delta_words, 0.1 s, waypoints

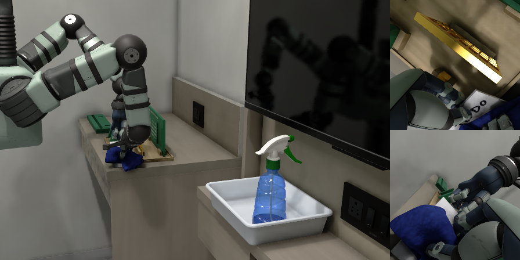R -229 456 1450, -15 87 47, -22 -50 84, 9, tips 23 18 105, 19 42 105, 3 38 105, -10 38 102. L -243 443 1501, 11 67 -73, 27 -73 -63, 0, tips 14 -33 105, 21 -43 106, 6 -45 106, -8 -36 47. Base. Camera 507, 1 25 97, 100 -2 0

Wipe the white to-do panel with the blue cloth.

R left 1 down 1 away 4 tipaway 0 close 9t493526492i497485494m502495496r500500500 L up 1 tipaway 0 open 1t502488496i497506498m499505498r500501500 B500500500
